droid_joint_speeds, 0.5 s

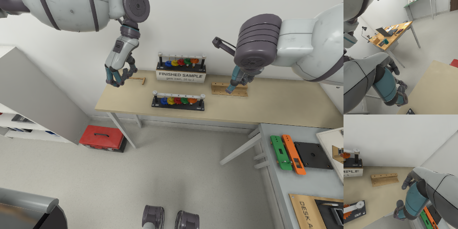R joints 128 50 -104 131 60 -101 122, 614 -193 198, 0 1 -100, 74 -67 -1, 24, tips 24 27 133, 25 89 135, 9 54 92. L joints 133 47 -112 106 118 -107 -145, 584 263 196, 1 -1 -100, 93 -37 1, 24, tips 24 -27 133, 25 -89 135, 9 -54 92. Torso joints 436. Base. Camera 204 10 576, 53 8 -84, 15 -99 0

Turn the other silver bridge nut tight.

[0.00, 0.01, 0.00, 0.01, 0.00, 0.00, 0.00, 0.80, 0.000, 0.000, 0.000, 0.000, 0.000, 0.000, 0.000, 0.000, 0.000, 0.00, 0.00, 0.00, 0.01, 0.00, 0.00, 0.00, 0.80, 0.000, 0.000, 0.000, 0.000, 0.000, 0.000, 0.000, 0.000, 0.000, 0.001, 0.000, 0.000, 0.000]
